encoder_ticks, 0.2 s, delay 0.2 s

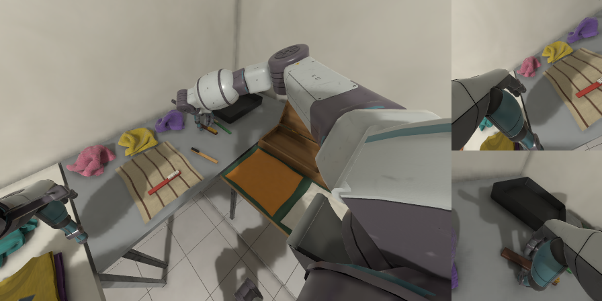R joints 113 50 -111 82 58 -85 125, 796 -480 820, 0 0 -100, 10 -99 0, 40, tips 21 28 153, 30 88 154, 5 88 154. L joints 82 50 -57 140 43 -101 72, 560 128 1006, 1 0 -100, -100 0 -1, 119, tips 22 14 152, 30 -130 154, 6 -130 154. Torso joints 452. Base. Head -45 48. Camera 186 -55 1407, 47 -47 -74, -71 -71 0
3329,2614,781,2982,2714,1078,3473,40,21,28,153,30,88,154,5,88,154,2982,2620,1396,3645,2533,904,2868,119,22,14,152,30,-130,154,6,-130,154,452,0,0,2048,1537,2595

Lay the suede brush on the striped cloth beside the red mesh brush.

3329,2609,780,2978,2714,1073,3471,32,21,33,153,30,84,154,5,83,154,2983,2620,1396,3645,2533,904,2868,119,22,14,152,30,-130,154,6,-130,154,452,0,0,2048,1538,2595
